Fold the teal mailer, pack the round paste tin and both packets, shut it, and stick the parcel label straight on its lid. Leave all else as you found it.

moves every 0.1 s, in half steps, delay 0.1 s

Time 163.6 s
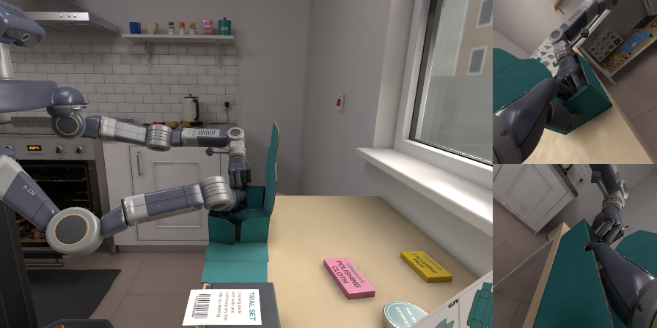C515 R492603460524592532505465594000t533578594i529608622m505540564r490537559l478538555e413575386 L494591481514594469502531595012t513466624i523440625m504440625r490457555l478458550e416552532

R498500512
R498500512i499502499
R498500510
R498502506498502499500
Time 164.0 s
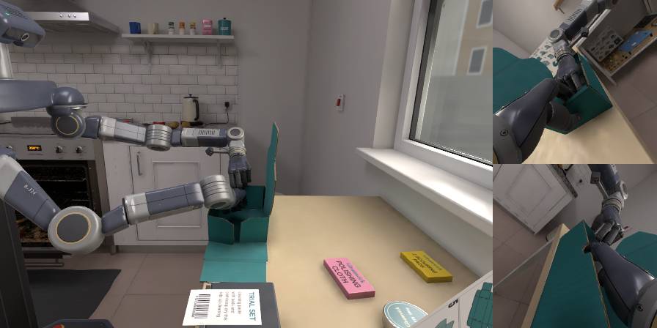C515 R492602462524591533505465593000t533578594i529605623m505540564r490537559l478538555e414575387 L494591482514594469501531595012t513467624i523440624m504440625r490457555l478458550e416552532

Ri499506498
R499504504i499507497
Ri499508497
Ri499509497
Ri499510496 Lt504462481
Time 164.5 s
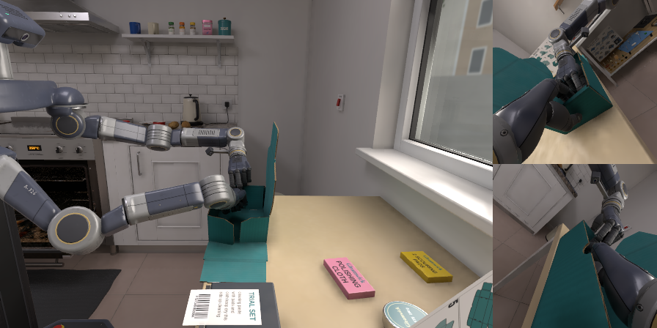C515 R492602462524591533505465593000t533578594i529605623m505540564r490537559l478538555e413575387 L494591482514594469501531595012t513467624i523440624m504440625r490457555l478458550e416552532

R497500507500500500500i499510496 L496502494497502501500
R498500510 L496502494496502500500
R498498510503502499500i499509497 L496502494494500500500
R498498510504502500500 L496502494493500502500t505461480i499511496m501521487
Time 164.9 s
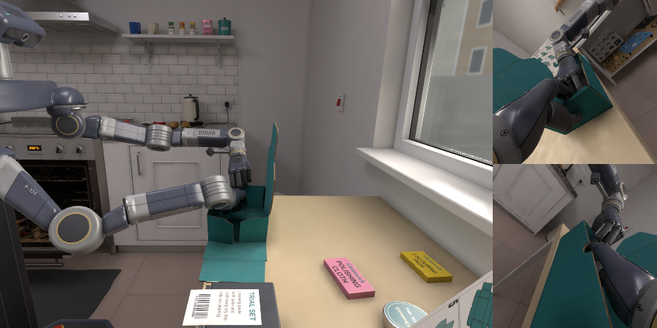C515 R492602463524591533505464593000t533578594i528606622m505540564r490537559l478538555e414575388 L494591482514594468502532595011t513467624i523442624m504441624r490457556l478458550e416552532

Ri499510496 L494502493493500502500
R497496507504500500500i500511496 L495502492493502502500
R496494509 L495502492493502502500
R496496509504500500500i500511496 L495502492493500502500
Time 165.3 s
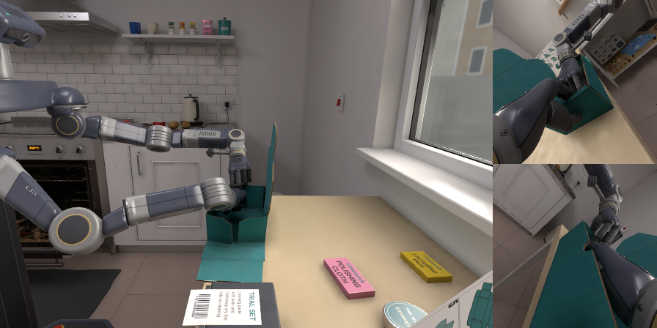C515 R492602463525590536505462592000t533578594i528607622m505540564r490537559l478538555e413576388 L495590482514592464502536593010t513468624i523443624m506442624r490456556l478458550e416553532

R498496510504500500500i501512495 L493502491493500502500i498507497m499518488
R497496507504502500500i501513495 L493502489492500504500
R497494507 L495502490
R498494506502500501500i501514494 L493504489495502502500
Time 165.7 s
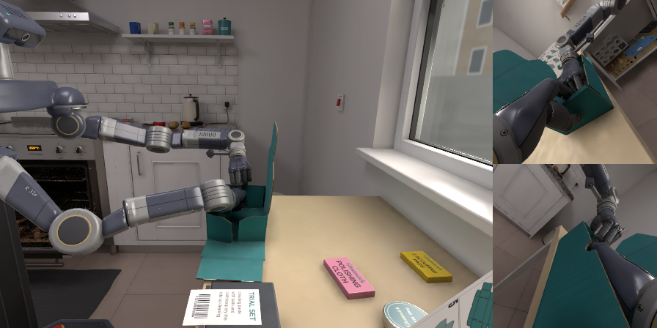C515 R493602464525589538505460591000t533578594i528608622m505540564r490537559l478538555e413577389 L495590483514591461501539592008t513467624i522445623m507444623r490456557l478458550e415553532

L493504489
Ri501513494 Lt505460479i500504499m498515490
R496494505
Ri501512494
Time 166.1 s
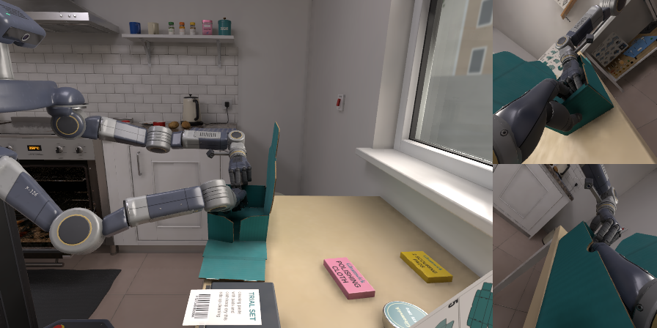C515 R493602464525589538505460591000t533578594i528610622m505540564r490537559l478538555e413577389 L495590482515591461502539592006t513467624i522446623m507445623r490456557l478458550e416553531

Ri501512494
L493504489501500503500e504494495
R497496503 L493504489507500503500
L493504489509500504500
R497496501i502512494 L493504489509500504500t505461479
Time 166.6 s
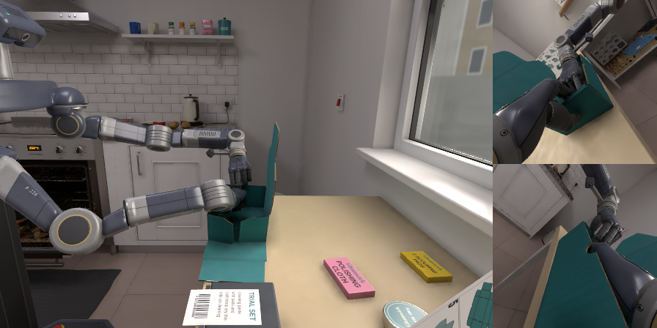C515 R493602464525589538505460591000t533578594i528611621m505540564r490537559l478538555e413577389 L495590482515593465502535594006t513466624i523446623m507445623r490456557l478458550e416552532

R497496501 L493504489511500504500
R497496497 L493504491509500504500
R496492482i501510495e499498485 L493504491506502502500
R496484466e499498474 L495506492503502503500
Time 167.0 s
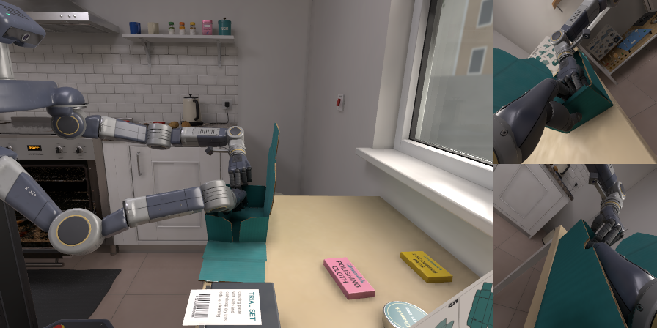C515 R493603464525589538505460591000t533578594i529613620m505540564r490537559l478538555e413577389 L495590482515595472502528596005t514465624i523445623m507445623r490456555l478458550e415551533

R495468451i500504498 L496504492507500505500t505460479i499508497m498519489
R495452445i500495503 L495504496513498505500t504462480i498511497
R494440447i499491504 L495506496516500504500
R492436452i499490504 L496506499516500502500i498513495m498521487
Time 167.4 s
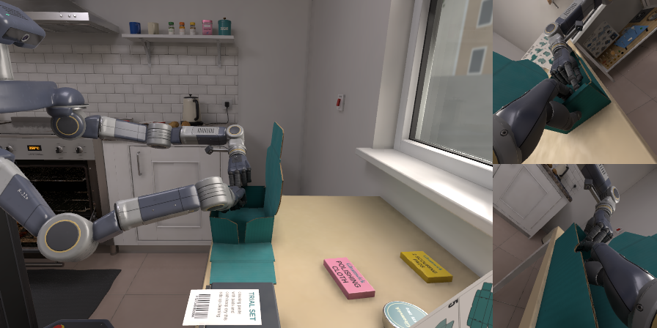C515 R492596454525589538505459591000t533578594i530620617m505540564r490537559l478538555e412576382 L494591481515596477502523597004t514462623i523443625m506443624r490456556l478458550e416550533

R493434457 L497506497518500503500
R493432461 L497506497518500503500
R492432463i500499501e509470476 L496506499516500502500
R493436467e509468476 L496506499515500501500
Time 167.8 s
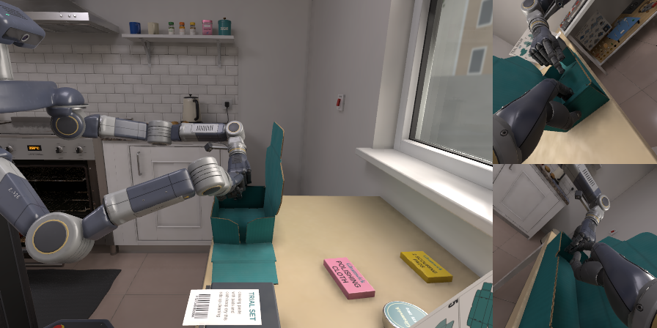C515 R490580444525589538505459591000t533578594i529610621m505540564r490537559l478538555e413571374 L494591481515598491502509600003t514461623i524443625m507444623r490457556l478458550e417546531

R495460479 L496506500510500502500
R496486494
hold
hold
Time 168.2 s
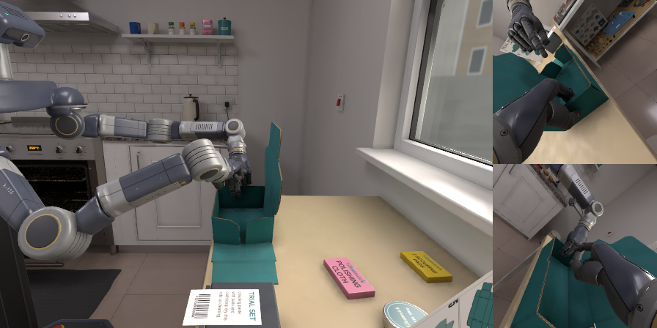C515 R489573440525589538505459591000t533578594i529610622m505540564r490537559l478538555e413569372 L494591481514599496502504600003t514462623i524443625m507444623r490457556l478458550e418545530

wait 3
R499500502
R499500504
Lm498520489
hold
hold
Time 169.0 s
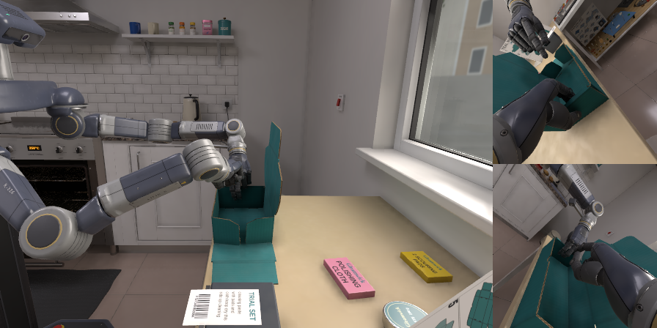C515 R489573440525589538505459591000t533578594i529610622m505540564r490537559l478538555e413569372 L494591481514599496502504600003t514462623i524443625m506444623r490457556l478458550e418545530

R485484465492504505500 L496502500
R473472430484508509500 L496500500
R467466417483508511500
R466468419482508513500 L495500502
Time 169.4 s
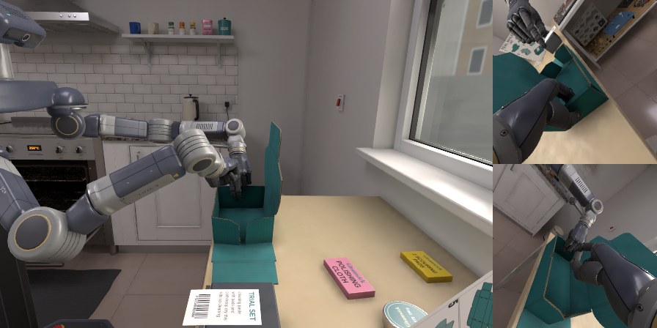C515 R486570431522593531510466594000t533578594i529610622m505540564r490537559l478538555e412567368 L494591481514599496502504600003t514462623i524443625m506444623r490457556l478458550e418545530

R467470417480508514500 L490500503
R467478417480508514500e488468457 L484500503501502498500
R467492417481508512500e484474458 L480500503
R465506416481508512500e479484460 L476500502502502501500
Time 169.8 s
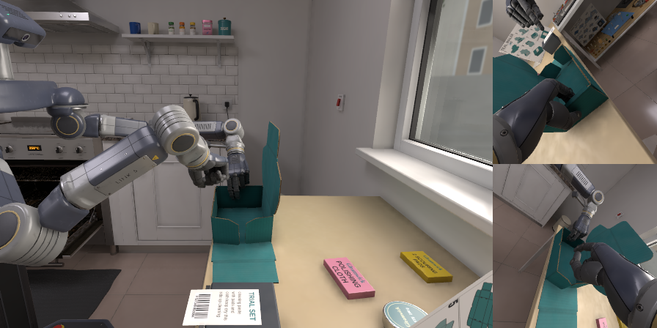C515 R477565409513598514520483597000t533578594i529610622m505540564r490537559l478538555e408561356 L492591482514599496502504600003t514462623i524443625m506445623r490457556l478458550e416546534

R464520418480508514500 L476500502e492500516
R467528422480508514500 L476500502500504500500m499518490e491496518
R469534424481508512500 L480500503e493500514
R467536423481508512500 L482500502
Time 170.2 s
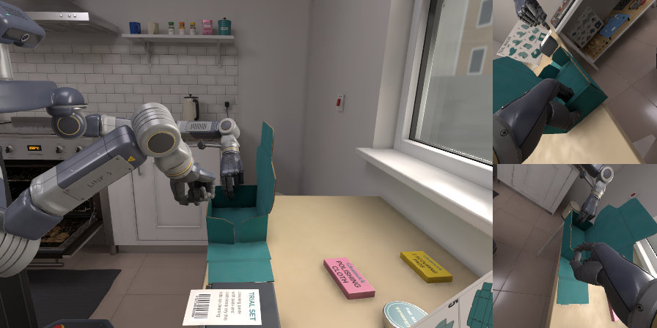C515 R470571391504600500527499596000t533578594i529610622m505540564r490537559l478538555e402560348 L487591482514599496504503600003t514462623i524443625m506445623r490457556l478458550e414546538

R467538422481510512500 L489500502
R469534429482508513500
R480520456488504508500
R492506486 L497500501
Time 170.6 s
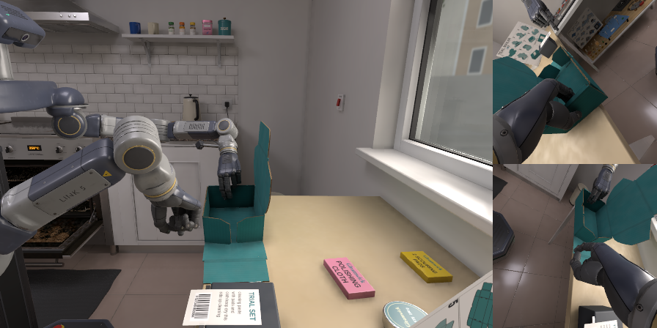C515 R464578377496599488532512594000t533578594i529610622m505540564r490537559l478538555e397561344 L486591482514599496504503600003t514462623i524443625m506445623r490457556l478458550e413546539

hold
hold
R499498502
hold
Rt500499502m500500501
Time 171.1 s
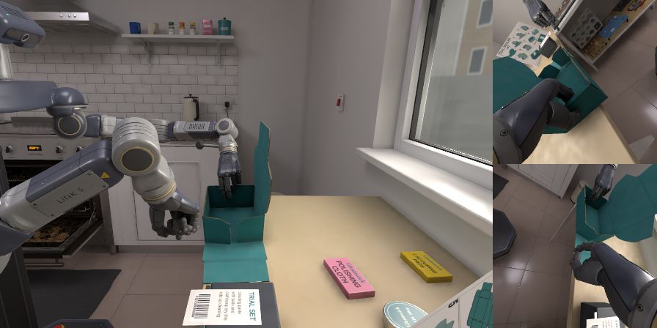C515 R464578376495599487532513594000t533578594i529610622m505540564r490537559l478538555e396561344 L486591482514599496504503600003t514462623i524443625m506445623r490457556l478458550e413546539

Rt498485515i498499501m500498512r500499503l501499501
Rt493456531i495498502m500510541r500498525l502495514 Li497514494
Rt487429528i493497502m499541556r498527557l500505540
Rt486429513i495497502m499565545r496559557l495540551
Rt488452499m499555520r498569533l492572530
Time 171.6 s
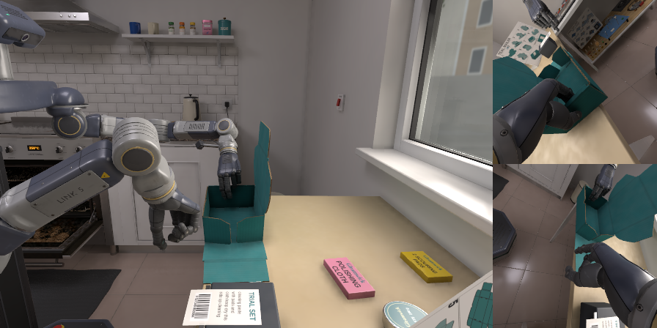C515 R464578376495599487532513594046t524524627i523608623m505562616r489546605l477535585e396561344 L486591482514599496504503600003t514462623i522443625m506445623r490457556l478458550e413546539

Rt493476496m499528503l495556508
Rm500510499r500519498l497526495
Rl500509496
Lt502467483i499512495m499516492
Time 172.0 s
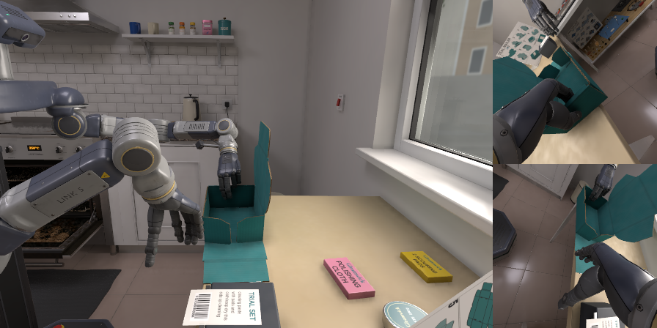C515 R464578376495599487532513594096t515489623i522605625m504604626r488604622l472599605e396561344 L486591482514599496504503600003t514462623i522443625m506445623r490457556l478458550e413546539

Rt503514501i501508496m500515496r500491501l499491504 Lt500474488i500508497m500512494
Rt504525503i502507497m500517495r499483503l496486506 Lt500472487i499509497m499513494
Rt505537502i502507497m500517494r497482502l496485506 Lt501468484i498511496m497515492
Rt504537497i502507497m500516492r497483501l498484504 Lt502465481i497513495m497516491
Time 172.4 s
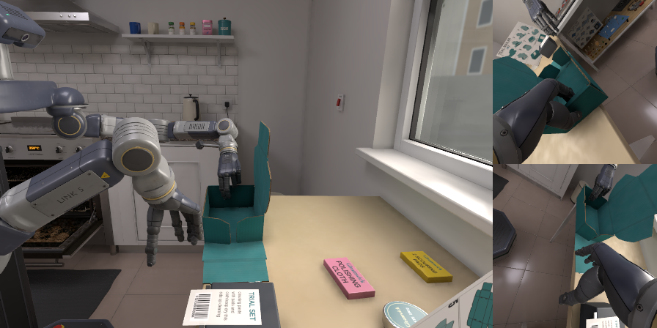C515 R464578376495599487532513594096t517501625i522607624m504618623r487597623l471592608e396561344 L486591482514599496504503600004t515463624i524443625m508445623r490457556l478458550e413546539

Rt505540489i501507497m500516491r499483499l499484503 Lt502463480i497514494m497517490
Rt505538483i501507496m500513492r501483498l501484502 Li498514494
Rt505534478i500507496m500509495r502484497l503485500 Lt502470485i499511496m501514493
Rt504527477i500507496m500506497r502484496l505486499 Li499510496
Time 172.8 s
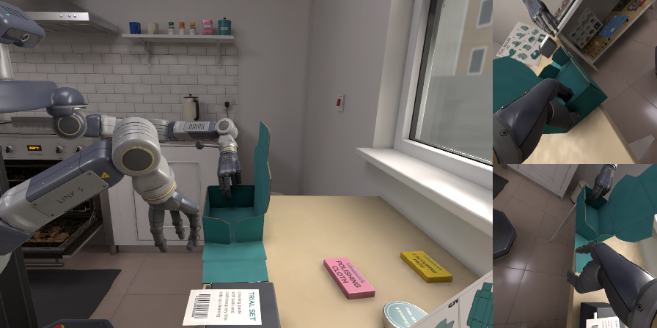C515 R464578376495599487532513594060t523550617i524613621m504638612r485574623l469571613e396561344 L486591482514599496504503600003t514462623i523443625m507445623r490457556l478458550e413546539

Rt503521479m500505497r502485495l506486498 Lt501466482i498512495m497515492
Rt502514485i501507496m500505496r502485494l506487497 Lt502463479i498513494m496517490
Rt500507492i501507496m500505497r502486493l505487496
Rt498503497i501507496m500504498r502487492 Lt503464480m501517491
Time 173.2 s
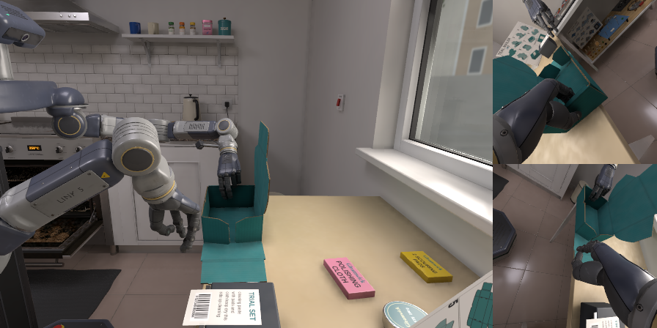C515 R463578376495599487532513594036t529581590i524617619m504645608r488554618l476553611e396561344 L486591482514599496504503600003t514462623i524443625m503445624r490457556l478458550e413546539

Rt497501499i501506496m500503498r502487491l502494497
Ri501506495m500504496r502488490l502496498 L497500501500502500500
Ri501506495r501489490l502497498 L497500501500506500500
Rt499499501r501490489l502497498 L497500501500508500500
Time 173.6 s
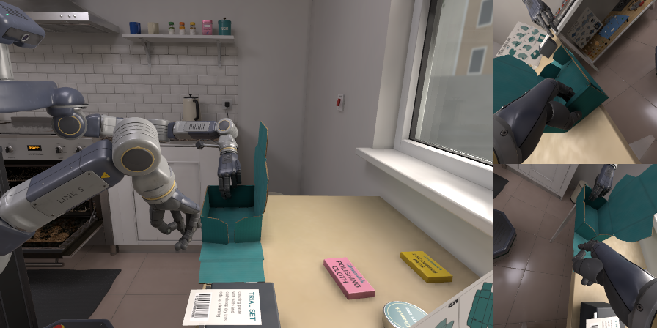C515 R464578376495599487532513594039t526583587i525624615m504651604r490538607l479542607e396561344 L486591482514599496505503600003t515462623i525443624m508445624r490457556l478458550e413546539

Ri500506495r501491488 L498500499500508500500
Rt500500499i500506495r501492488l502499498 L498500499500506500500
Ri500506495r501494489l503500498 L499500502500506500500
Ri501506495r501497491l503499498
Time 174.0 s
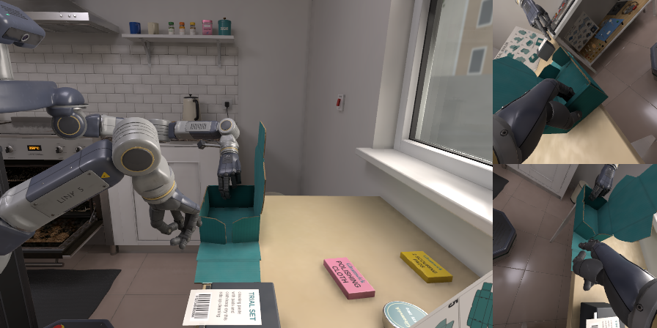C515 R464578376495599487532513594042t525583587i525627613m504653602r491525591l479537604e396561344 L486591482514599495510503599003t515462624i525443624m508445624r490457556l478458550e414546537

Ri501506495r500499493l503498497
Rt500499501i501506495r500500494l503498497
Rt499498502i500506495r500501495l503500498
Rt499498503i500506495r500501495l504502499
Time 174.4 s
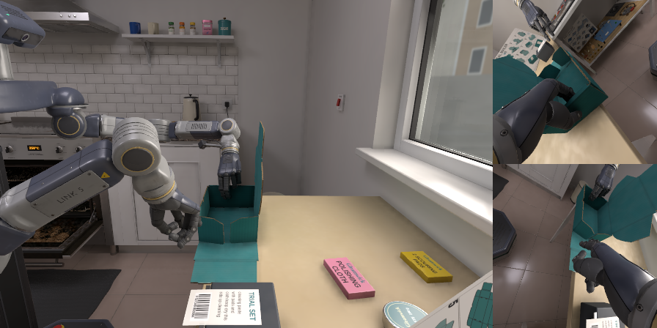C515 R464578376495599487532513594044t526583587i526631610m504653602r492523582l480532599e396561344 L486591482514599495511503599003t515462624i525443624m508445624r490457556l478458550e415546537

Rt499497504i500505495r500501495l505502499 Lt500480492i498507498m498509496
Rt499496505i501505495r500501495l505503499 Lt500499500i500501500m500501500
Rt499496506i501505495r500502495 Lt500501500i500499500m500499500
Rt499496505i501505494r500502496l504503500 Lt500502500i500497500m500497500
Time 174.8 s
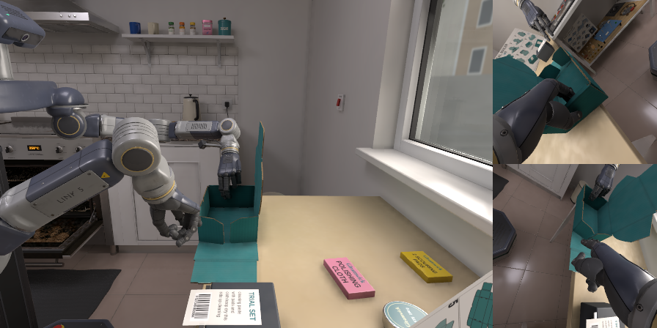C515 R464578376495599487532513594050t524579591i526637605m504653602r492525575l481529596e396561344 L486591482514599495511504599005t516463624i525442625m508444624r490457556l478458550e415546537

Rt499497505i501505494r500502496l504503499 L497500501t499503500i500496500m500496500
Rt503498503i501505494r499502496 Lt499508500i500491500m500491500r500501502l500501501
Rt504504496r499502496l502500497 Lt499517500i500484501m500483501r500503504l501502505
Rt504507490i500504495r499503496l501498496 Lt500522500i500477501m499478501r500501505l501501504
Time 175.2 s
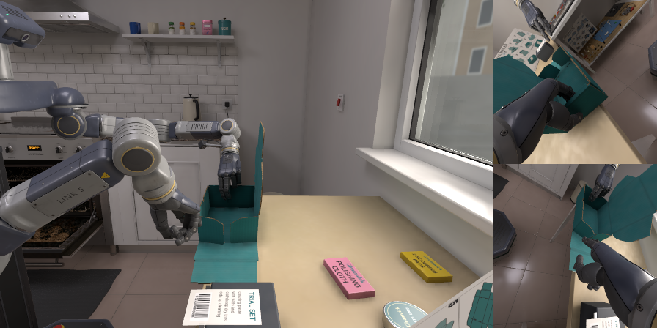C515 R464578376495599487532513594056t524576598i527642599m504653602r492528569l484531594e396561344 L486591482514599495511503599015t515468624i525437625m508439624r490457556l478458551e415546537

Rr500503497l501498496 Lt500523500i499478500m499478501r500501503l501502504
Ri500501499r500503497l501498496 Li499487499m499485500r500500502l500501504
Rt500501498r500503497l501498495 Lm499493500r500500503l500501504
Rr500503497 Li500499500r500500504l500499503
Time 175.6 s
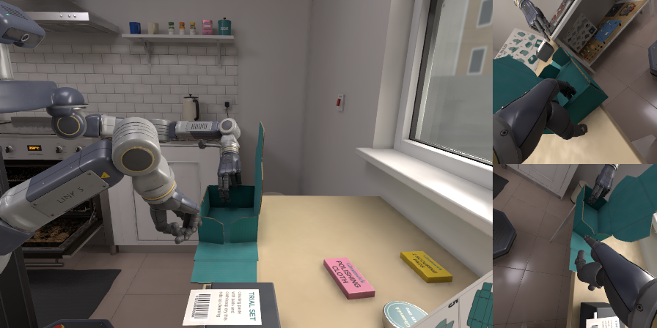C515 R464578376495599487532513594051t528583588i527646595m504653602r491532564l483529590e396561344 L486591482514599495511503599068t515494624i524411625m507412625r490459561l478461557e415546537

Rr499503497l501499496 Lr500500505l501500502
Rt499500500r499503497l502500496 Lr500500505
Rt498500500r499503498l503501497 Lr500500506
Rt497500500l503501497 Lr500500506
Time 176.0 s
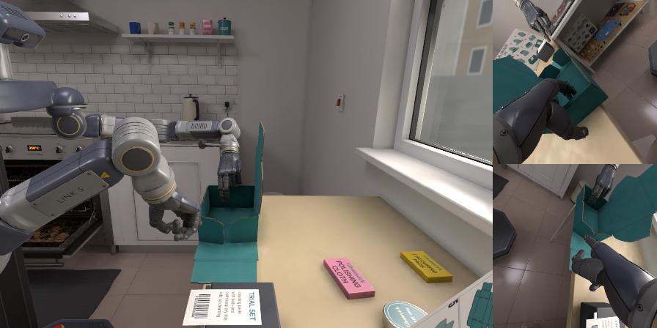C515 R463578376495599487532513594051t528583588i527646595m504653602r490535560l484528585e396561344 L486590482514599495511504599070t515496624i524410625m507411625r490459565l479461559e415545537

Rt498500499l503501497 Lr500500505
Rl503501496 L498504499
Rt502500499l501500496 L498488499
Rt503500500l500499495 L498458499r499500502
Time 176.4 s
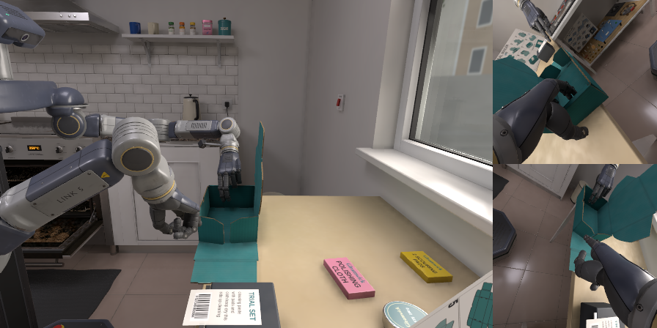C515 R463578377495599487532513594050t525584587i527646595m504653602r490538558l485528582e396561344 L486590482514599495511504599070t515496624i524411625m507411625r490460567l479461560e414545537

Rt502500501l500499495 L498432499
Rl500499495 L496422499r500500498
Rl501500495 L498442489502492501500
Rl501500495 L503476469503480499500r500500498e503484497
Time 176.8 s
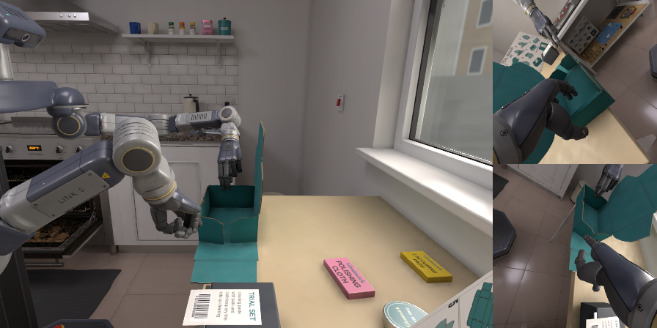C515 R464578376495599487532513594050t528584587i527646595m504653602r490538558l483527577e396561344 L487578482514599495511503599070t515496624i524411625m507411625r490460569l479461560e415540537

Rl502501495 L507500453503470499500r500500498e500492500
Rl502501495 L506506449501466498500r500500498e503494499
Rl501501496 L506510449501468496500
Rl501501496 L505516453501468496500
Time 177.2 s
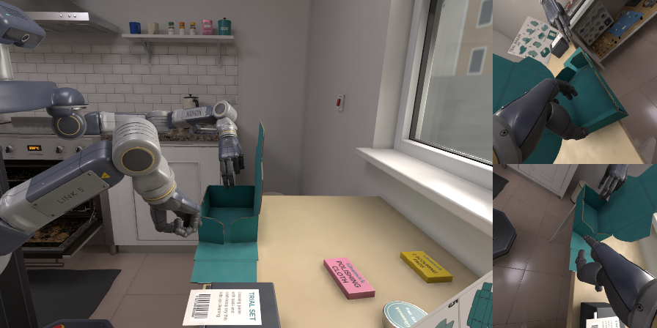C515 R464578376495599487532513594050t528584588i527646595m504653602r490538559l483528572e396561344 L488576473515599500491501600070t515496624i524411625m507411625r490460567l479461560e416537537

Rl501501496 L504526461501468498500
Rl501502496 L504536472501468498500
Rl501502496 L502546484501470496500
Rl501502496 L498550493501478498500
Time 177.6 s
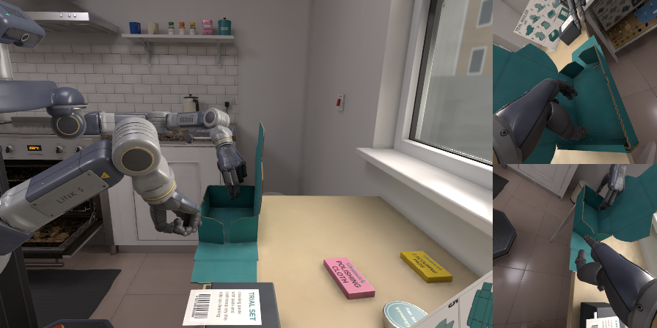C515 R464578376495599487532513594050t528584588i527646595m504653602r490537559l482529567e396561344 L490581465515599505468500595070t515496624i524411625m507411625r490460566l479461560e416538536

Rl500502496 L497550501501486498500e497516503
Rl500502496 L497550503e497518501
Rl500502496 L497544501e499522497
Rl500502496 L497536501500500500500e500522496
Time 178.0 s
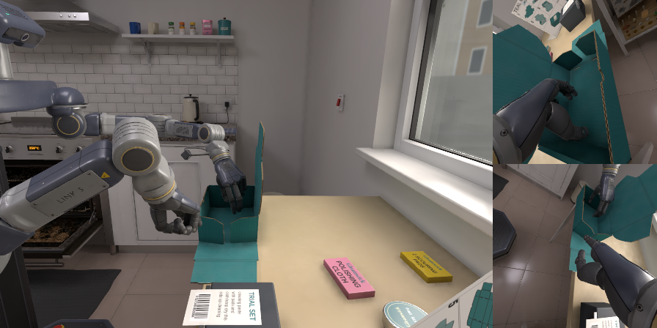C515 R464578376495599487532513594050t528584588i527646595m504653602r490537559l481532561e396561344 L490594464516598508457500590070t515496624i524411625m507411625r490460566l479461560e415542537

Rl500502497 L497528501e500518496
Rl500503497 L497522501e500514496
Rl500503497 L497516501e502508494
Rl500503497
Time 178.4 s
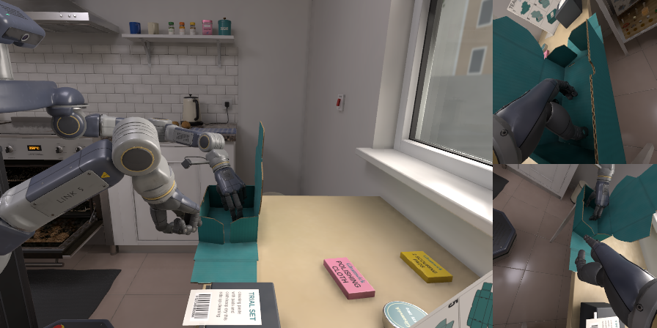C515 R463578376496599488532513594050t528584588i527646595m504653602r490537559l480534558e396561344 L490598464516598507457501590070t515496624i524411625m507411625r490460566l479461560e415545537

Rl500502498
hold
hold
R503540520
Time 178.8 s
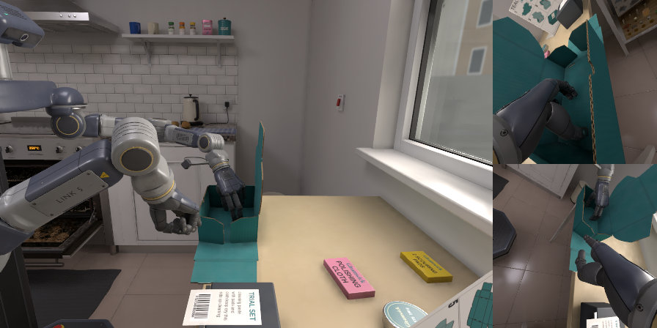C515 R463578376496599487532513594051t528584588i527646595m504653602r490537559l479537555e396561344 L490598464517598506456502590070t515496624i523412625m507411625r490460566l479461560e415545537

R508578541 Li501498500
R514584561e499540525
R520564567 Li501498501
R528534557498490499500 Lt500499500i501497501
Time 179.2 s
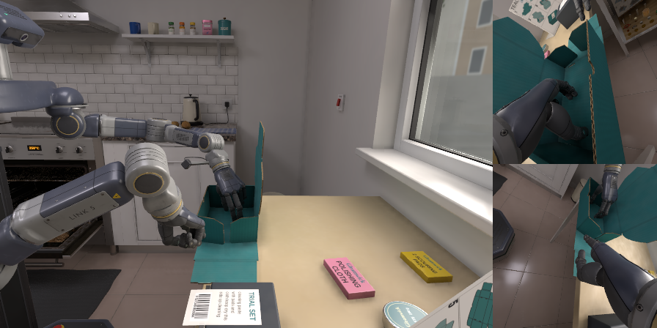C515 R465591384495599487532513594050t528584588i527646595m504653602r490537559l479537555e396568347 L490598464517598506456502590070t515496624i524412625m507411625r490460566l479461560e415545537

R536508541496480500500
R541496533494476500500
R540496530494474500500
R535496537494470500500 Li500497500
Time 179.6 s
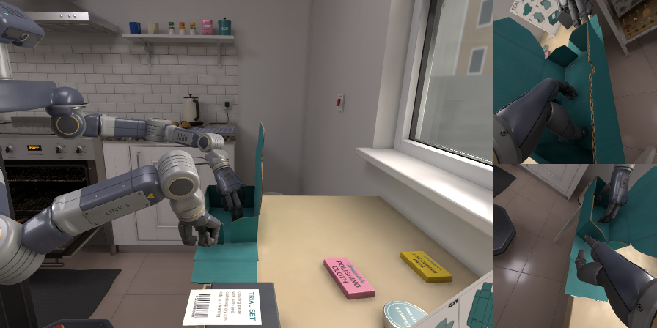C515 R473595394496599484520517597050t528584588i527646595m504653602r490537559l479537555e405565354 L490598464517598506456502590070t515496624i524411626m507411625r490460566l479461560e415545537

R531494544492468499500m501501500
R521496542494472500500
R510498536496478500500i500503496
R501500530496482499500i500504494 Li501496499
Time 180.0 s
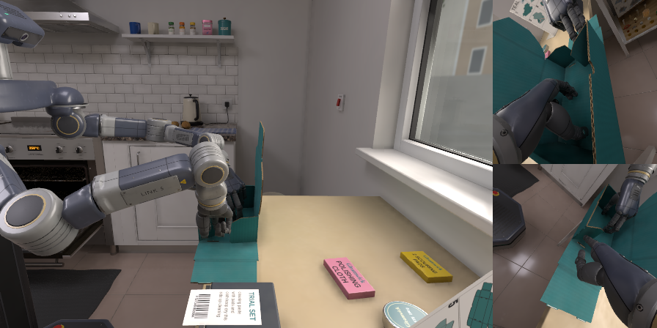C515 R480594402500598478498522598051t528584588i527645596m505654601r490537559l479537555e414558364 L490598464517598506457502590070t515496624i524412626m507411625r490460566l479461560e415545537

R498498529496484499500i501504494m500501499
R496498522498488499500i502504494
R497500514i504504494m499501498 Lt500500501
R496500505500498500500i505504494
